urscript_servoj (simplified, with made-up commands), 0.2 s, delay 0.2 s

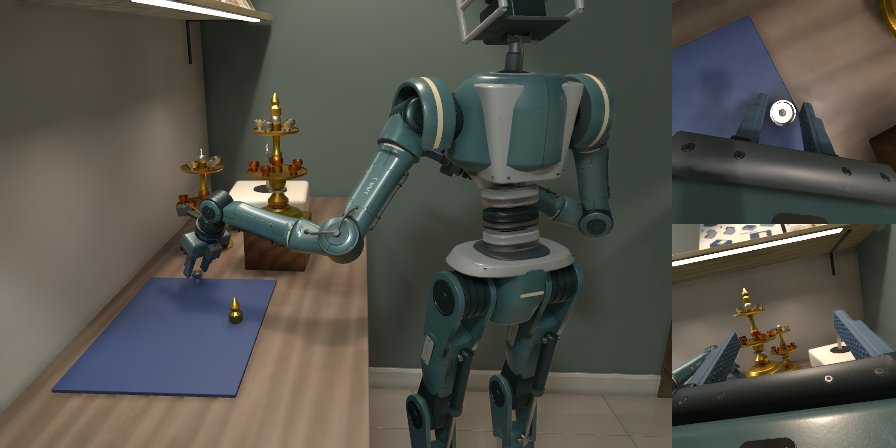R joints 2 24 -53 133 -18 -3 -146, 305 75 306, 46 80 38, 87 -50 1, 110. L joints -20 36 56 85 -133 72 -19, 261 700 41, 44 24 -87, 48 -88 0, 38. Torso joints 496. Base. Camera -1060 800 577, 90 -32 -31, -33 -94 0
right: servoj([0.0327, 0.4110, -0.9180, 2.3254, -0.3069, -0.0448, -2.5530])
right: rq_move(0)
left: servoj([-0.3545, 0.6245, 0.9702, 1.4803, -2.3249, 1.2624, -0.3276])
left: rq_move(166)
set_torso([0.496])
set_base([0.000, 0.000, 0.0000])

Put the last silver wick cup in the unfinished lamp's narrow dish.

left: servoj([-0.3531, 0.6210, 0.9652, 1.4723, -2.3256, 1.2516, -0.3325])
set_base([0.000, 0.000, 0.0002])
